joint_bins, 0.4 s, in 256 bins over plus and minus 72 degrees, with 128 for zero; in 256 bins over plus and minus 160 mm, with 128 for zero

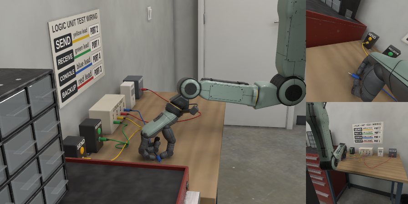R joints -39 -6 107 12 -64 -5, 386 338 858, -11 11 -99, 70 71 0, 3, tips 22 40 129, 24 73 131, 8 52 89, -13 49 79. Torso joints 749. Base. Camera -229 1215 1438, 55 -77 -33, -82 -57 -4

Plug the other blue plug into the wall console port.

128 128 128 128 128 128 3 129 130 128 129 124 128 128 128 128 128 128 128 128 128 128 128
